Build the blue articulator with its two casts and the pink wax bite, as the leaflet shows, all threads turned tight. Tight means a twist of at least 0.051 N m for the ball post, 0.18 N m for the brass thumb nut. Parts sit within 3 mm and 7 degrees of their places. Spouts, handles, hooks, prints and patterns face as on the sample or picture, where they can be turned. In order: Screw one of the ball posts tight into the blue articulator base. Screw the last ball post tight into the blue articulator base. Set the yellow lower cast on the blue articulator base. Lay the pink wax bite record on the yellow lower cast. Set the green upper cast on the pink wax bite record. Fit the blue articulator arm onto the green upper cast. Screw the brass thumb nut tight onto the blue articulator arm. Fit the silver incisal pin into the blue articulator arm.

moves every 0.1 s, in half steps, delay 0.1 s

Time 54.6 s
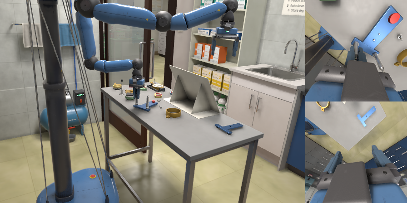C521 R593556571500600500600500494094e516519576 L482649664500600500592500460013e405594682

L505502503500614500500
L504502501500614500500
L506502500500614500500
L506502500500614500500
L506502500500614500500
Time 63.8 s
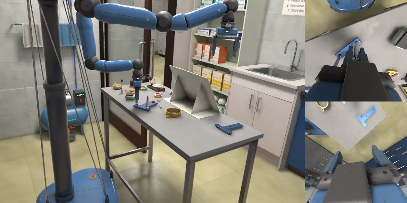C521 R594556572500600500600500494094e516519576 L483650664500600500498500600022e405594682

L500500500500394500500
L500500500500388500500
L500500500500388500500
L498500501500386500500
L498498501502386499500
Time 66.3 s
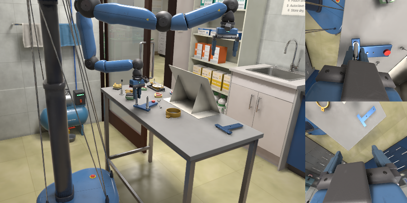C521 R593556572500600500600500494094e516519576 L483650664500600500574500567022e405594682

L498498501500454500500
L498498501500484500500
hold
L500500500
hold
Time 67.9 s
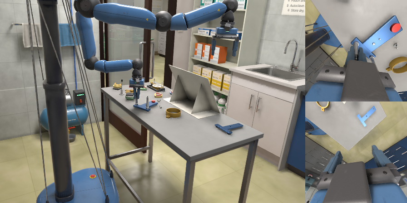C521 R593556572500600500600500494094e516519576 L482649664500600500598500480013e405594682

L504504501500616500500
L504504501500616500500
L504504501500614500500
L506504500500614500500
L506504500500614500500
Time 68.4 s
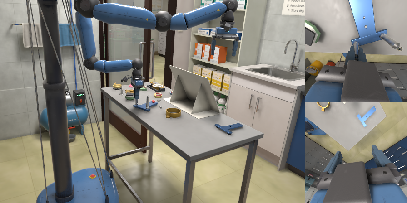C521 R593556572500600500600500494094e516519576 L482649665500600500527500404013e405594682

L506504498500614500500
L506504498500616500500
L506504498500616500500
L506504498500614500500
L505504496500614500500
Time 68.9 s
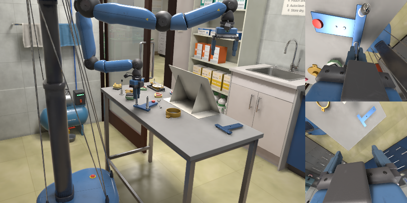C521 R593556572500600500600500494094e516519576 L482650665500600500427500432013e405594682

L505504496500616500500
L505504496500616500500
L503504497500614500500
L503504497500614500500
L503504495500616500500
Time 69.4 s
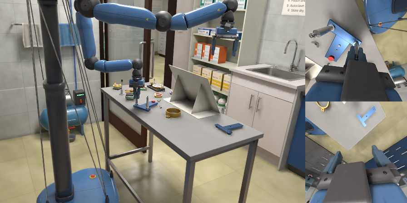C521 R593556572500600500600500494094e516519576 L482650665500600500406500533013e405594682

L501504496500616500500
L501504498500612500500
L501504498500600500500
L501502498500582500510
L501502498500548500508
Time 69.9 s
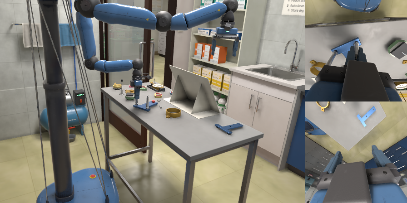C521 R593556572500600500600500494094e516519576 L483650665500600500473500596013e405594682

L499502498500516500500
hold
hold
L500500500
L500500500500496500500
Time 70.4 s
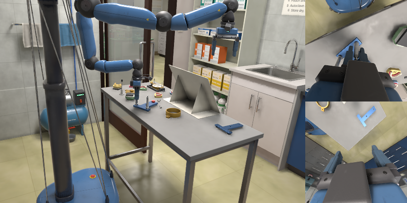C521 R594556572500600500600500494094e516519576 L483650664500600500503500600021e405595682

L500500500500468500500
L500498500500436500500
L500498500500414500500
L500500500500400500500
L500500500500394500500
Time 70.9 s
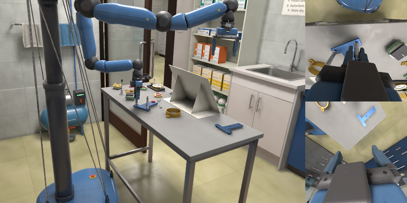C521 R593556572500600500600500494094e516519576 L483650664500600500461500592021e405594682

L500500500500394500500
L498498501500394500500
L498498501500394500500
L500500500500394500500
L500500500500392500500
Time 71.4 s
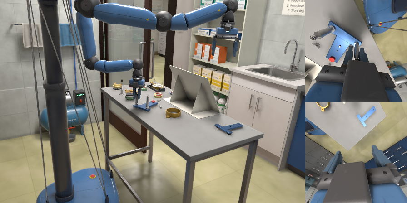C521 R593556572500600500600500494094e516519576 L483650664500600500401500515021e405594682

L500500500500392500500
L500500500500396500500
L498500501500408500500
L498498501500424500479
L500498500500456500500
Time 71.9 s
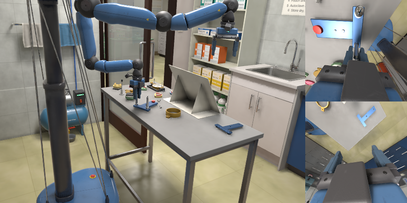C521 R593556572500600500600500494094e516519576 L483650664500600500433500426021e405594682

hold
hold
hold
hold
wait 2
L500504500501530502500
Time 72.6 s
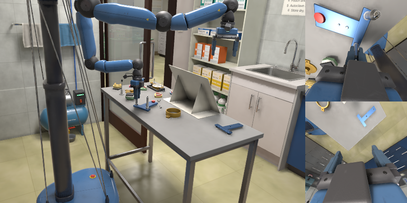C521 R593556572500600500600500494094e516519576 L483650664500600500449500414014e405594682

L500506500499564504500
L502508501499588504500
L502510501499598504500
L502510501497592503500
L503510503497576503500
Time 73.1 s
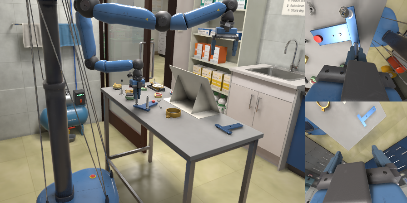C521 R593556571500600500600500494094e516519576 L483650664499600500409499459014e406594682

L505510503499544502500
L505508503499516502500
hold
hold
L502504501
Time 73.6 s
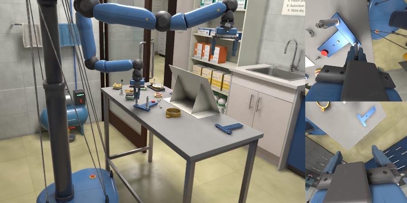C521 R593556571500600500600500494094e516519576 L482650664499600500400499493014e406594682

L500500500500500500512
hold
hold
hold
hold
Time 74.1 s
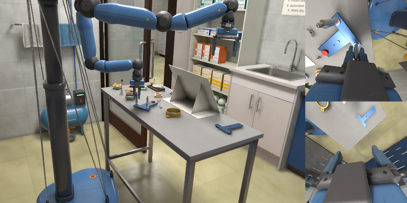C521 R594556572500600500600500494094e516519576 L483650664499600500400499493026e405595682

hold
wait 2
L499486498
L499468498
L498442501
L496420507500494500500
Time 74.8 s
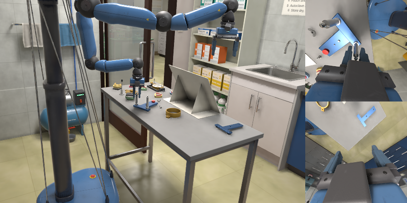C521 R593556572500600500600500494094e516519576 L483647664499600500400499493026e405594682

L486416537499472496500
L471424573498448492500
L458448600497430490500
L452470614498420492540
L449484621498416494540
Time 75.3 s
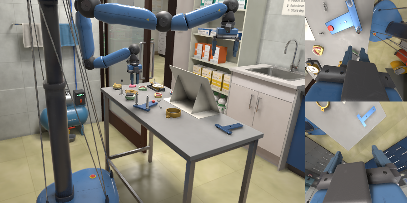C521 R594556571500600500600500494094e516519576 L478627675504600499406503466026e399595684

L449492621499414498540
L449500619500412500540
L449506619499414502540
L447512619499414504531
L445516620497414505500
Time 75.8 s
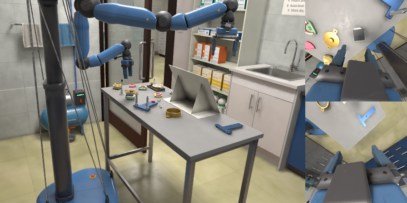C521 R593556572500600500600500494094e516519576 L463625711507600501467503406067e390595682

L445522620496414507500
L446528617496416509500
L448534615498416507500
L450538614499416502500
L453548611501420502500
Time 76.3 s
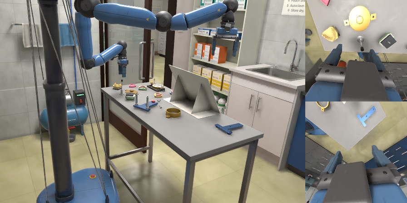C521 R593556572500600500600500494094e516519576 L449631743500600499545499411084e397595687

L455558603502426501500
L463566581502442501500
L472570556502460501500
L485556529502478501500
L495536510502492499500
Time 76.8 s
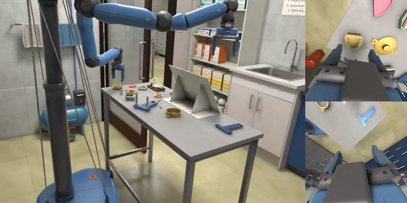C521 R593556572500600500600500494094e516519576 L439645766500600499586500449084e402594697

L499518502
hold
hold
hold
L498510501
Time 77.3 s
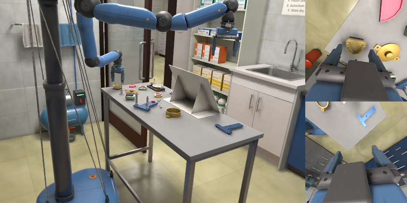C521 R593556572500600500600500494094e516519576 L438652769500600500589500455084e402594697

L498520501
L498534501
L498542501
L498536501
L500524500
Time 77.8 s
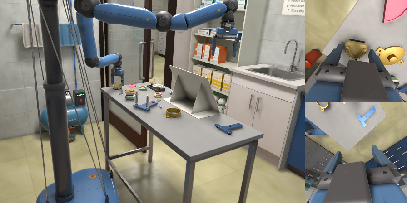C521 R593556572500600500600500494094e516519576 L437659769500600500589500455084e402594698

hold
L500502500
hold
L498500501500500500460
L498500501500500500460
L500500500500500500460
hold
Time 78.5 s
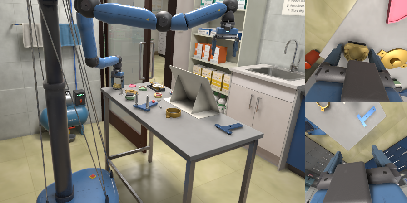C521 R593556572500600500600500494094e516519576 L437663769500600500589500455084e402594698

L499498498500500500460
L499498498500500500490
L500498500500500500490
L500498500500500500490
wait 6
L498498501
hold
hold
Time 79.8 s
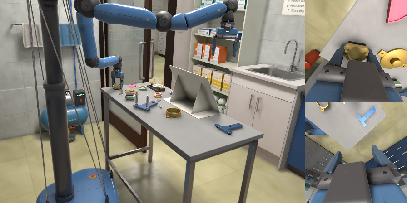C521 R593556572500600500600500494094e516519576 L437662769500600500589500455068e402594698

hold
L500484500
L500468500
L503442495500504500500
L505418488500510500500
L514398475500524500500
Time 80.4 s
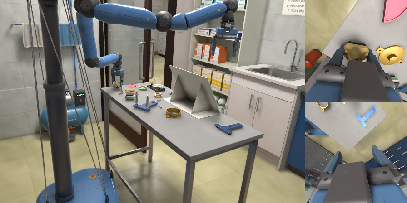C521 R593556572500600500600500494094e516519576 L438655769500600500589500454068e401594697

L526392459500540500500
L538404437500558500500
L550426421502574499500
L556452413504582499500
L558472411505586496500
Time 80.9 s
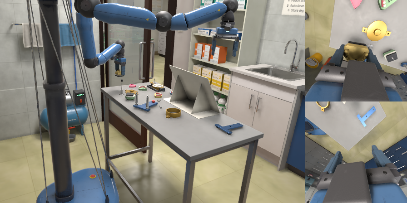C521 R593556572500600500600500494094e516519576 L446630755501600502560501420068e401595692

L557488409503588497500
L556496407502588499500
L555502409501588502500
L555506409499588502500
L556510407499588502500
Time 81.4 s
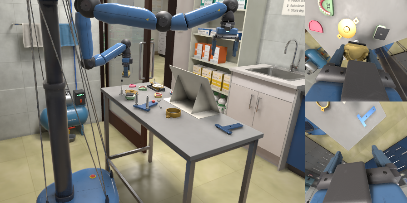C521 R593556572500600500600500494094e516519576 L462626730504600504482504402068e397595686

L556512407499586504500
L556516407498586507500
L556518407497588505500
L556522407499588502500
L556526407498588501500
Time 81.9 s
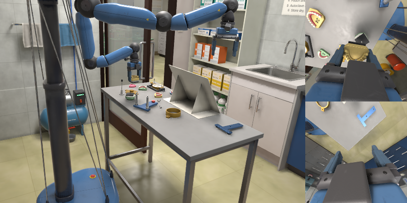C521 R593556572500600500600500494094e516519576 L477630705500600501415501447068e403595686

L556530407498588501500
L557536409499588498500
L557546409499588498500
L553554410498584501500
L544562427498568501500
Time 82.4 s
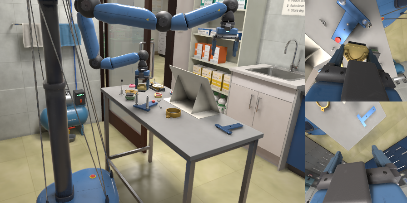C521 R593556572500600500600500494094e516519576 L492639679500600501404500528068e414593683

L533566447499548498500
L516554470499528498500
L505536490
L499518498
L500504500
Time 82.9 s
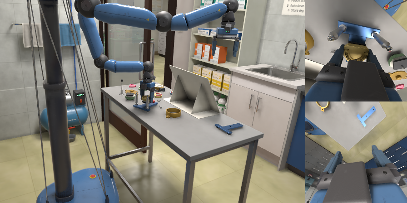C521 R594556572500600500600500494094e516519576 L500654667500600500422499563068e421591680

hold
hold
L500502500500502500500
L498506501
L498506501
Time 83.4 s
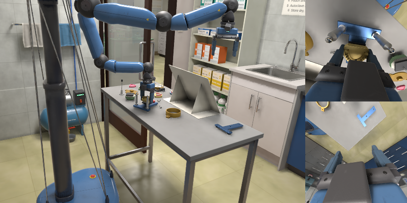C521 R593556572500600500600500494094e516519576 L500655667500600500422500563068e421591680

L498504501
L500504500
L500506500
L500506500
L500504500
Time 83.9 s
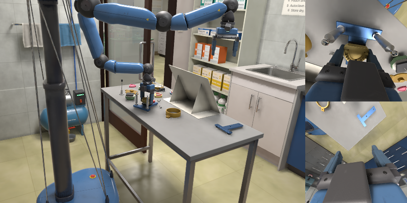C521 R593556572500600500600500494094e516519576 L500657667500600500423500563068e421591680

L500502500
hold
hold
L498502501500500500512
hold
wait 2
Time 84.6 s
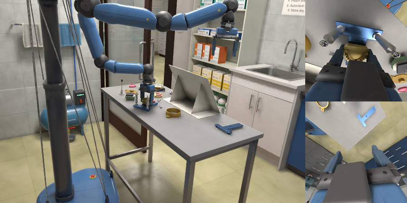C521 R593556572500600500600500494094e516519576 L500658667500600500423500563070e421591680

hold
hold
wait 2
L500488500
L500472500
L497450505500498500500
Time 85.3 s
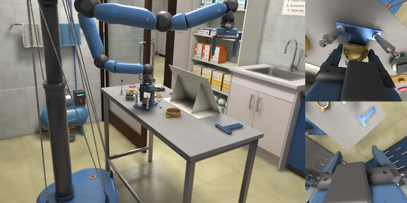C521 R593556572500600500600500494094e516519576 L500657667500600500423500563080e421591680

L494434516500492500500
L486438552500474500500
L475454588500454500500
L467472609500446500500
L467484616501444502500
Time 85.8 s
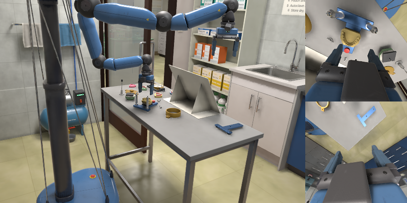C521 R593556571500600500600500494094e516519576 L497643678501600500412501547080e417592683

L467490616501442502500
L467494616500440500500
L467498616502442499500
L467500618502442501500
L467502618501442502500
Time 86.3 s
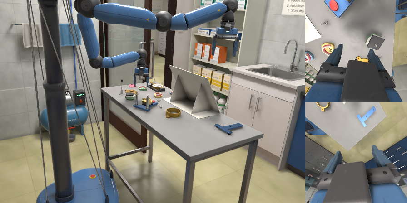C521 R593556572500600500600500494094e516519576 L488640707501600499400501499080e411593689

L465504618501442502505
L465506618502440499500
L467506618502440499500
L467508618502442501500
L467510618502442501500
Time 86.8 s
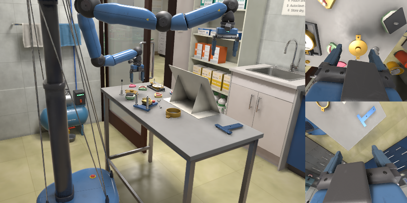C521 R593556572500600500600500494094e516519576 L478641742501600499419500441085e413592697

L467512616500442500500
L467516616500442500500
L469522615502442501500
L469530611502446501500
L474538591502456499500
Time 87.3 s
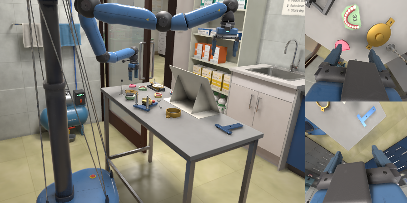C521 R593556572500600500600500494094e516519576 L469645774500600500462500407085e419587713

L481542566502468499500
L490538536502482499500
L496528514502492499500
L498514501
hold
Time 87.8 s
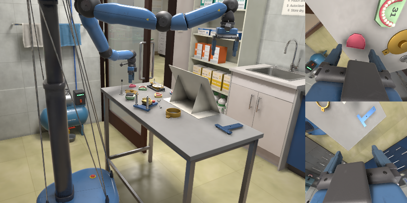C521 R593556572500600500600500494094e516519576 L465655790500600500487500401085e421581724

hold
hold
hold
hold
L501500502
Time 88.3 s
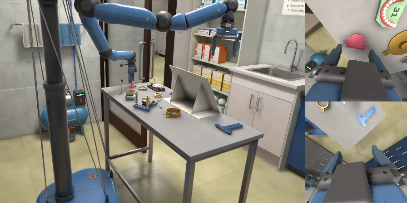C521 R593556572500600500600500494094e516519576 L465656789500600500488500401085e421582724

hold
L500500500
hold
hold
L498508501
L498518501
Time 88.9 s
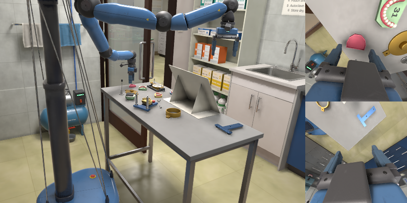C521 R593556572500600500600500494094e516519576 L465656790500600500488500401085e422581724

L498530501
L498540501
L498534501
L500522500
L500510500500500500500
